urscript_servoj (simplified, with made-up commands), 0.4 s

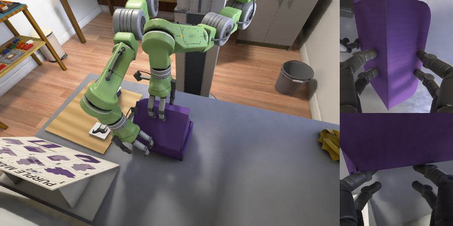R joints -8 47 30 11 47 -101 -51, 683 -50 63, 3 27 -96, 3 96 27, 55, tips 19 -36 146, 18 35 146, -18 36 147, -18 -36 147. L joints -24 6 74 35 53 -142 76, 550 4 159, 10 0 -99, -99 4 -10, 64, tips 19 40 146, 18 -40 147, -18 -40 147, -18 40 146. Torso joints 666. Base. Camera 896 163 645, -55 -21 -81, -30 95 -4
right: servoj([-0.1325, 0.8153, 0.5304, 0.1874, 0.8183, -1.7655, -0.8818])
right: rq_move(143)
right: set_thumb([0.019, -0.036, 0.146])
right: set_index([0.018, 0.035, 0.146])
right: set_middle([-0.018, 0.036, 0.147])
right: set_ring([-0.018, -0.036, 0.147])
left: servoj([-0.4119, 0.1074, 1.2916, 0.6159, 0.9210, -2.4725, 1.3224])
left: rq_move(126)
left: set_thumb([0.019, 0.040, 0.146])
left: set_index([0.018, -0.040, 0.147])
left: set_middle([-0.018, -0.040, 0.147])
left: set_ring([-0.018, 0.040, 0.146])
set_torso([0.666])
set_base([0.000, 0.000, 0.0000])

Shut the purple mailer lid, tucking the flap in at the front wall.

right: servoj([-0.1320, 0.8217, 0.5205, 0.1872, 0.8174, -1.7622, -0.8837])
right: rq_move(142)
right: set_index([0.018, 0.036, 0.146])
left: servoj([-0.3985, 0.1828, 1.1846, 0.6049, 0.8786, -2.4078, 1.2647])
left: rq_move(130)
left: set_thumb([0.019, 0.040, 0.147])
left: set_index([0.018, -0.039, 0.147])
left: set_middle([-0.018, -0.038, 0.146])
left: set_ring([-0.018, 0.039, 0.147])
set_base([0.000, 0.000, 0.0001])
